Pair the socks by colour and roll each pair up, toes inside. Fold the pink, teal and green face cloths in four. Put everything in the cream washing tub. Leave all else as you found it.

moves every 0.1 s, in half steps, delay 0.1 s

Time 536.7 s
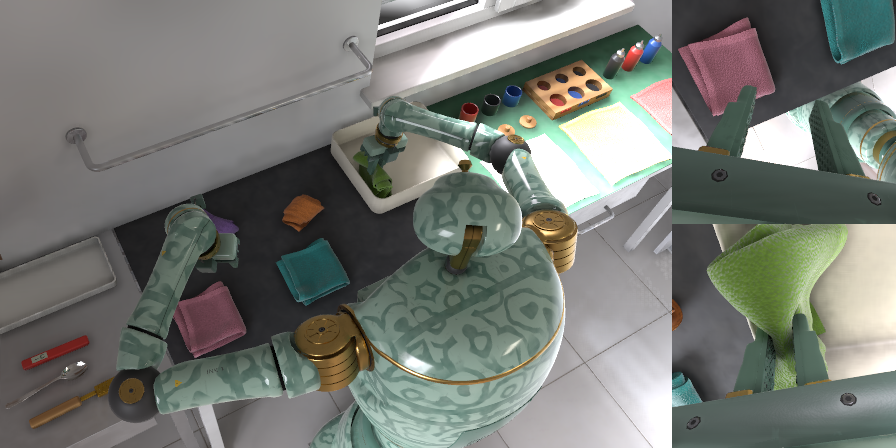C556 R545842528485599498586514548015e617781493 L455796426515596525599486494045e433761344

R516516509488500520500
R519516510487500522500
R521516509487498522500
R521514511487498522500
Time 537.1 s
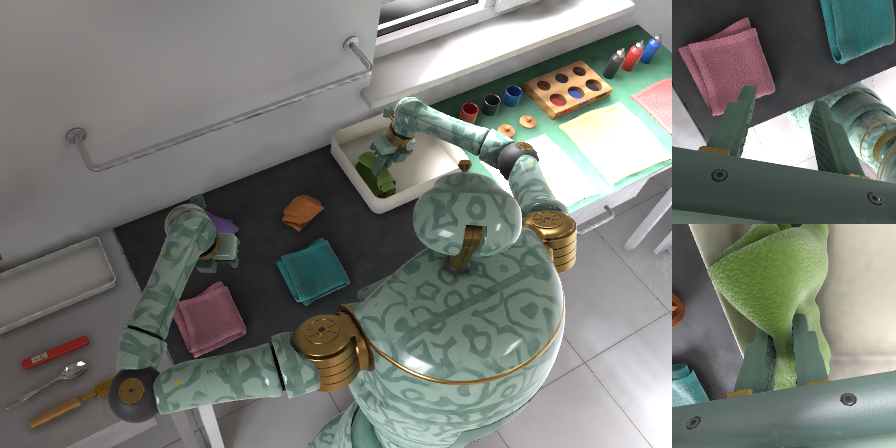C556 R548846530471595489583531547015e622785492 L455796426515596525599486494045e433761344

R520514512486500520500
R519516510486500520500
R518516508488500520500
R519516510488500520500
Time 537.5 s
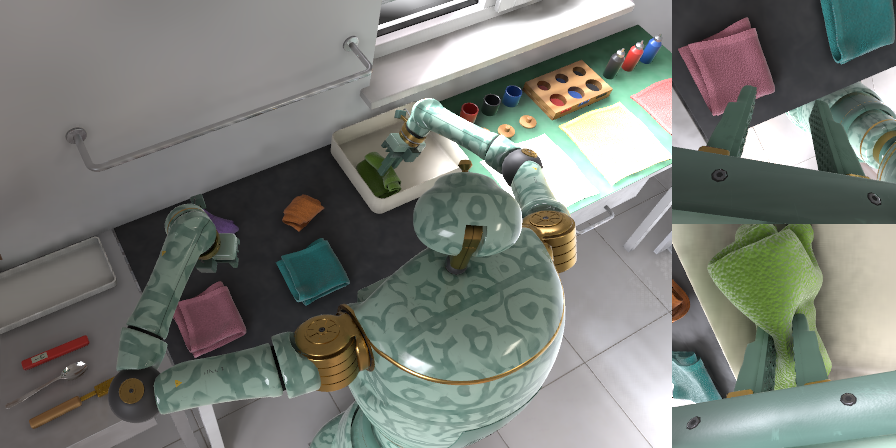C556 R552850532457588480577547544015e624789490 L455796426515596525599486494045e433761344

R519516510487500518500
R519516510487498518500
R519516510487500518500
R519516510487500518500
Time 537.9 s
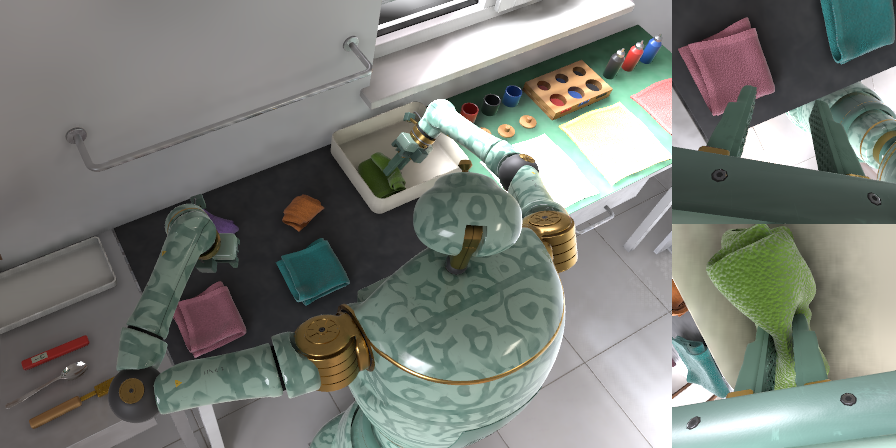C556 R556853534446579472569561539015e622792489 L455796426515596525599486494045e433761344

R516512509490500514500
R510508505493500509500
R505504502496500506500
R502500499
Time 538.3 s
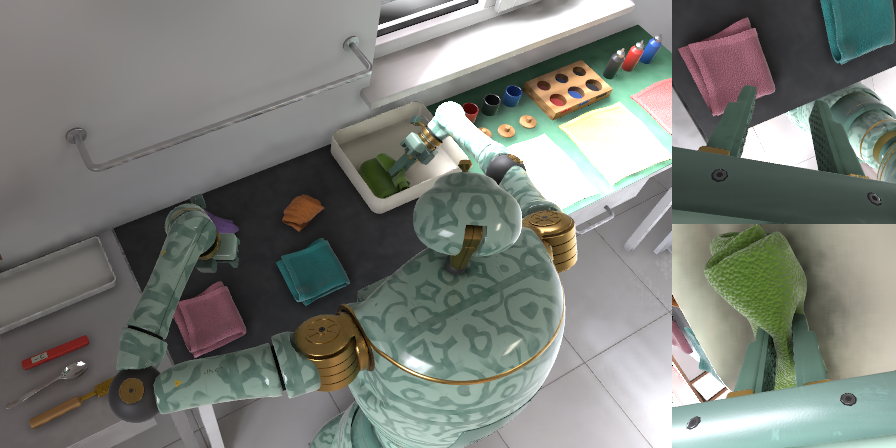C556 R559856536438571467562570535015e615792489 L455796426515596525599486494045e433761344

hold
hold
hold
R500498500500500500511
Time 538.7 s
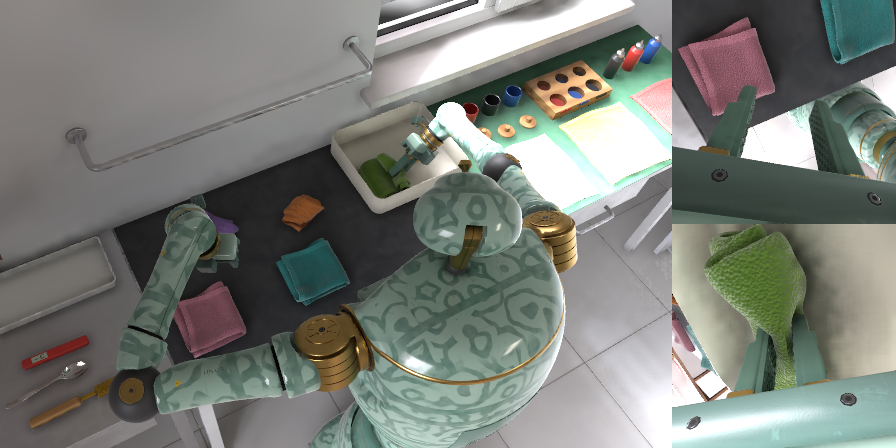C556 R559856536437570466562571534014e613792489 L455796426515596525599486494045e433761344

R497496499
R494492496500500500510
R493490494
R493490494500500500510
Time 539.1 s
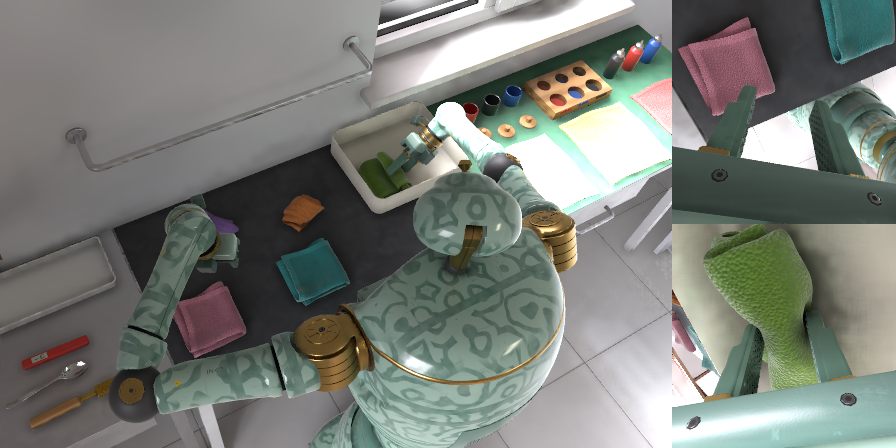C556 R559855536438570466562571534036e614792489 L455796426515596525599486494045e433761344

R494490496
R493490494500500500510
R493490494
R494490496500500500510
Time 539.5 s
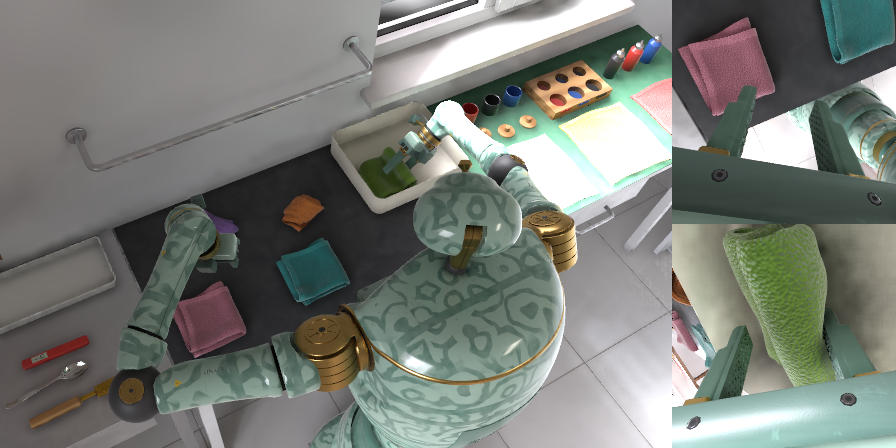C556 R557853535438571466562571534056e617793489 L455796426515596525599486494045e433761344

R492490497
R492490497
R496494495
hold
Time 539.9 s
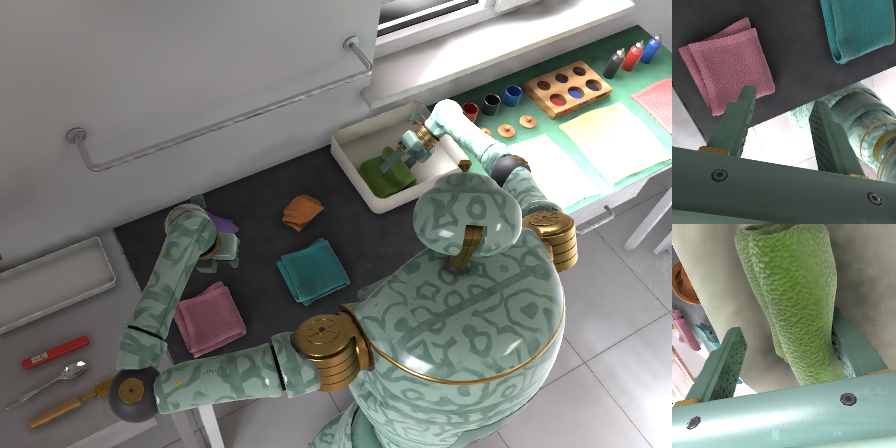C556 R556852534438571466562571534066e619793489 L455796426515596525599486494045e433761344

hold
hold
R503498503
R508498505503500501500
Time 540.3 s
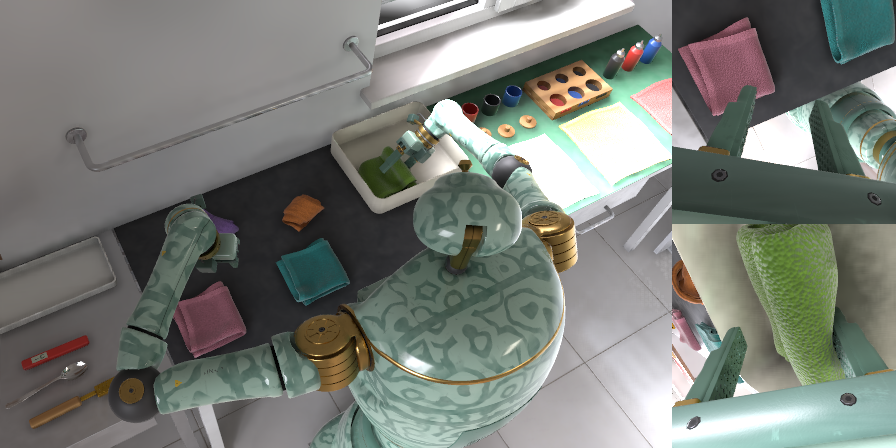C556 R556852534438571466562571534066e619793488 L455796426515596525599486494045e433761344

R513498506503500503500
R518498508505500502500
R521496509505500502500
R521496509505500502500
